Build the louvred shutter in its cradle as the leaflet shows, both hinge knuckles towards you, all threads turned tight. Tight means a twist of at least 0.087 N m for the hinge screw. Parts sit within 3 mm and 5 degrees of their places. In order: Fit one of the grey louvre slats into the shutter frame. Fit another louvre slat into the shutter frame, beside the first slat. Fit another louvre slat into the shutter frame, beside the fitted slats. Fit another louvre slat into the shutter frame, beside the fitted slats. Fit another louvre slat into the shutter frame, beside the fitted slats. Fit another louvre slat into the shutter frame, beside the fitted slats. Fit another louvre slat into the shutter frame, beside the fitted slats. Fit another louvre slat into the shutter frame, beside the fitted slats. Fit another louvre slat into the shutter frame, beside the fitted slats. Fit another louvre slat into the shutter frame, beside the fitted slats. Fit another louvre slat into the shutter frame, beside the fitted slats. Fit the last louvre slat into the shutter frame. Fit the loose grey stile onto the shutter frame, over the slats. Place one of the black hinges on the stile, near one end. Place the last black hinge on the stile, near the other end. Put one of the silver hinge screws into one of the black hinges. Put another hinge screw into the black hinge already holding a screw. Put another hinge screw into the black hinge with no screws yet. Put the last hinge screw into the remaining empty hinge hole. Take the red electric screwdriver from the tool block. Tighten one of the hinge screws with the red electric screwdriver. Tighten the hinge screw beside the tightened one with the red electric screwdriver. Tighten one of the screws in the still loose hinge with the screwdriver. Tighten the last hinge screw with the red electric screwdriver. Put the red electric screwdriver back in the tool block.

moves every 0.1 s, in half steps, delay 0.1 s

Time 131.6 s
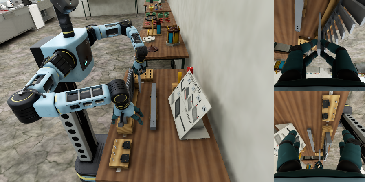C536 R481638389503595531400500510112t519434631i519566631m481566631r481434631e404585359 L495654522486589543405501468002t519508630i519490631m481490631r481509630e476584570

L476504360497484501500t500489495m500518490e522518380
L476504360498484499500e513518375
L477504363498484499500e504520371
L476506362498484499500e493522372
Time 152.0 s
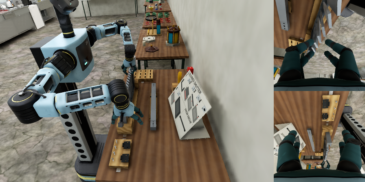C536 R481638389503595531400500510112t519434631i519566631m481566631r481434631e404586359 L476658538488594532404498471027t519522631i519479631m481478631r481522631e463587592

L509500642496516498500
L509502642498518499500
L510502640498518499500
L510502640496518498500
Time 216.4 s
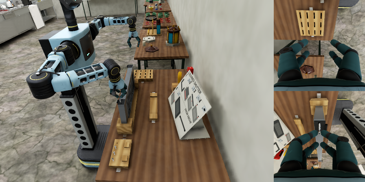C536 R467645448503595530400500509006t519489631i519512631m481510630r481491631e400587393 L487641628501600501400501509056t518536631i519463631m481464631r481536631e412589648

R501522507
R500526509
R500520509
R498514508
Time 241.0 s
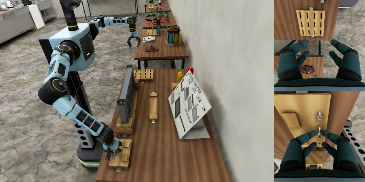C536 R454709399503595531400500509010t519487631i519513631m481513631r481487631e407596394 L487641628501600501400501509056t518536631i519463631m481464631r481536631e412589648

Rm500495500r500505500
Rt500499500i500501500m500495500
Rt500499500r500505500
Rm500496500r500505500
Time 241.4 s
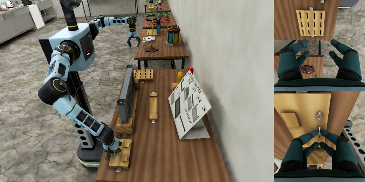C536 R454710400503595531400500509008t519489631i519512631m481507631r481492631e407596394 L487641628501600501400501509056t518536631i519463631m481464631r481536631e412589648

Rt500503499i500497499m500499499r500501499
Rr500500499
hold
hold
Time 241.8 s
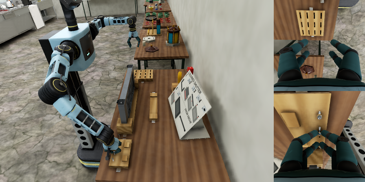C536 R454710400503595531400500509006t519489631i519512631m481507631r481492631e407596394 L487641628501600501400501509056t518536631i519463631m481464631r481536631e412589648

hold
R499494502
R499490502
R499482502
R498476499
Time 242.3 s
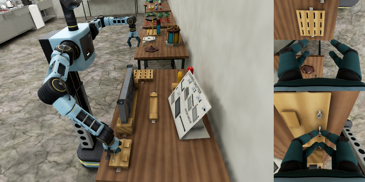C536 R454709400503595531400500509006t519490631i519512631m481507630r481492631e407596394 L487641628501600501400501509056t518536631i519463631m481464631r481536631e412589648

R498468499
R497464501
R497464501
R499470502
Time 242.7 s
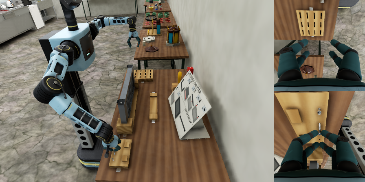C536 R454704400503595531400500509006t519490631i519512631m481507630r481492631e404594393 L487641628501600501400501509056t518536631i519463631m481464631r481536631e412589648

R500482500
hold
hold
hold
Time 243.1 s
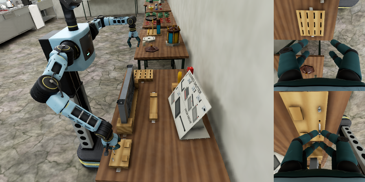C536 R454701400503595531400500509006t519490631i519512631m481507630r481492631e401593393 L487641628501600501400501509056t518536631i519463631m481464631r481536631e413589648

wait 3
R497498501
R496498503
hold
hold
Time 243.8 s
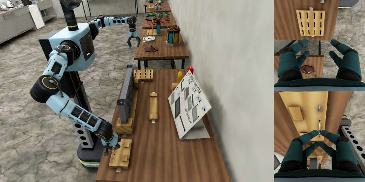C536 R454701400503595531400500509006t519490631i519512631m481507630r481492631e401593393 L487641628501600501400501509056t518536631i519463631m481464631r481536631e412589648

hold
R501464503
R505426509
R509392522
R514378536
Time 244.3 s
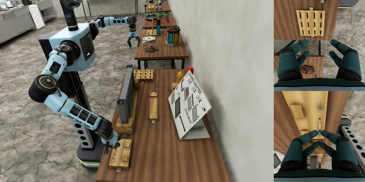C536 R455696400503595531400500509006t519490631i519512631m481507630r481492631e397591393 L487641628501600501400501509056t518536631i519463631m481464631r481536631e412589648

R518372546
R522370551e458494509
R523370553
R523372553
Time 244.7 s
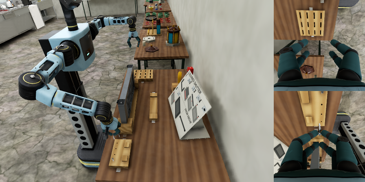C536 R458675407503595530400501509006t519490631i519512631m481507630r481492631e387588394 L487641628501600501400501509056t518536631i519463631m481464631r481536631e413589648

R521374557
R522380566
R522394584
R520412601
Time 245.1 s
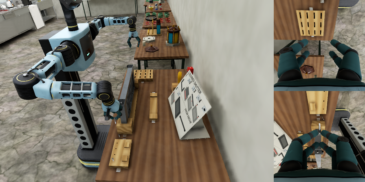C536 R462651418504595530400501509006t519490631i519512631m481507630r481492631e386587394 L487641628501600501400501509056t518536631i519463631m481464631r481536631e413589648

R519440618
R515466629
R512486637
R509500633
